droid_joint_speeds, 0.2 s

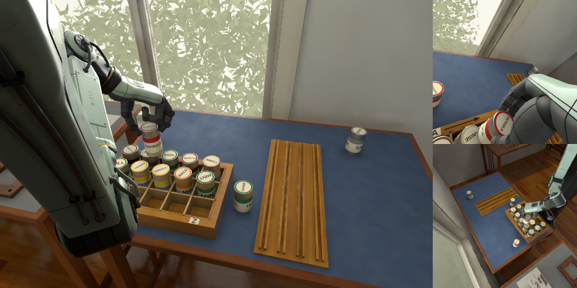R joints -46 5 114 -40 -111 68, 458 223 200, 0 0 -100, 78 -63 0, 42, tips 19 24 149, 31 84 150, 8 85 149, -14 51 68. Torso joints 779. Base. Camera -22 -220 622, 71 35 -61, 43 -90 -3

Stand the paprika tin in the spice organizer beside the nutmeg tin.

[-0.02, -0.02, 0.04, -0.02, -0.02, 0.01, 0.77, 0.000, 0.000, 0.000, 0.000, 0.000, 0.000, 0.000, 0.000, 0.000, 0.000, 0.000, 0.000, 0.000, -0.024, 0.000, 0.00]
